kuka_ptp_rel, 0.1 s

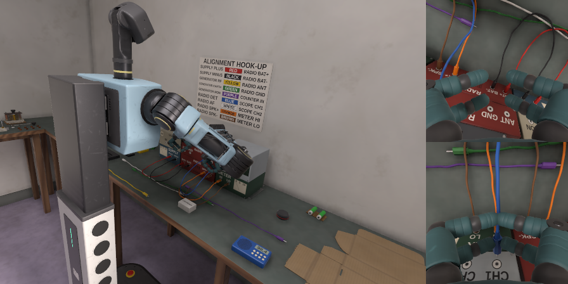R joints 42 40 -59 108 54 -95 -34, 435 -155 887, 4 1 -100, 0 100 1, 0, tips 19 -5 107, 19 6 107, -19 11 108, -19 -10 107. L joints 74 29 -88 108 74 -88 12, 404 51 941, 1 -1 -100, -39 92 -1, 19, tips 19 18 109, 19 -18 109, -19 -18 109, -19 18 109. Torso joints 760. Base. Camera -402 -761 1403, 76 57 -32, 62 -78 10

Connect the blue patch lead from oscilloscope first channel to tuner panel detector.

R: GRIP(0.3)
L: PTP_REL {A1 -0.01, A2 0.09, A3 0.00, A4 0.06, A5 0.00, A6 0.01, A7 -0.02}
